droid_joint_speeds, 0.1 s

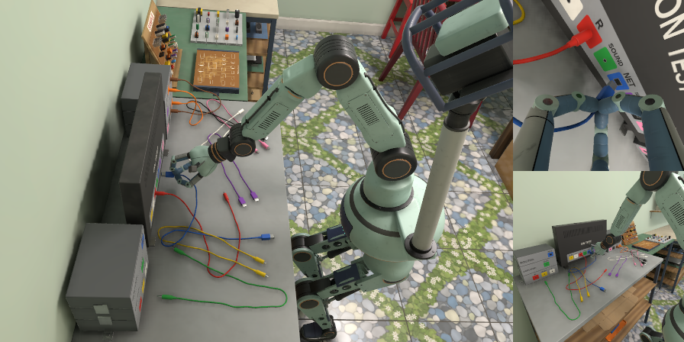R joints 2 22 117 -6 -20 67, 597 -18 73, 77 0 -63, 29 -89 35, 1, tips 0 -8 133, 6 4 130, -7 8 134. Torso joints 171. Base. Camera 481 931 1123, -9 -68 -73, -100 4 9

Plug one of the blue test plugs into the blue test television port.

[-0.07, -0.05, -0.20, 0.73, 0.53, -0.45, 1.00, 0.000, 0.000, 0.000, 0.000, 0.000, 0.000, 0.000, 0.000, 0.000, 0.000, 0.000, 0.000, 0.00]
